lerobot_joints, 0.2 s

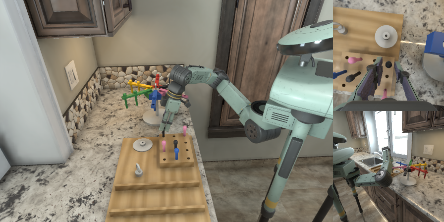R joints 36 104 -59 119 105 -96 45, 604 209 108, 22 21 -95, 68 -73 0, 30. Torso joints 603. Base. Camera 146 832 654, 49 -70 -52, -82 -57 -2
{"j1.pos": 36.3, "j2.pos": 104.0, "j3.pos": -59.5, "j4.pos": 118.5, "j5.pos": 105.1, "j6.pos": -95.9, "j7.pos": 44.8, "grip.pos": 25, "t1.pos": 602.6, "forward.pos": 0.0, "left.pos": 0.0, "turn_left.pos": 0.0}

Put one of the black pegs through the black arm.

{"j1.pos": 36.5, "j2.pos": 103.1, "j3.pos": -60.2, "j4.pos": 119.4, "j5.pos": 104.2, "j6.pos": -95.3, "j7.pos": 44.9, "grip.pos": 25, "t1.pos": 602.6, "forward.pos": 0.0, "left.pos": 0.0, "turn_left.pos": 0.0}
